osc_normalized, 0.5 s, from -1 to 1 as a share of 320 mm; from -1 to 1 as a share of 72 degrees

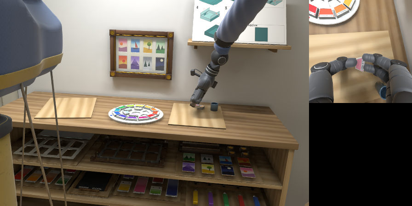R 710 -589 853, 21 37 -90, 97 -21 14, 14, tips 0 -20 159, 15 13 159, -15 19 161. Base. Camera -689 -570 1263, 95 12 -29, 13 -99 3

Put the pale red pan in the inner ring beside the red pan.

[-0.127, 0.276, 0.004, -0.003, -0.001, 0.035, 1.00, 0.000, 0.000, 0.000, 0.000, 0.000, 0.000, 0.000, 0.003, 0.001, 0.000, 0.000, 0.000]
